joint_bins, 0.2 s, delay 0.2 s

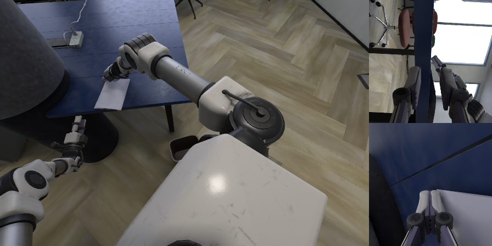R joints 91 9 47 104 -21 -32, 847 -293 767, 76 23 -61, -59 -18 -79, 0. L joints 78 -13 52 143 -66 103, 735 -38 750, 70 -72 -2, 2 -1 100, 24. Torso joints 620. Camera 95 -53 1414, 29 -38 -88, -80 -60 0

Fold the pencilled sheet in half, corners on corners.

127 136 125 121 126 133 0 128 128 128 128 128 128 63 128
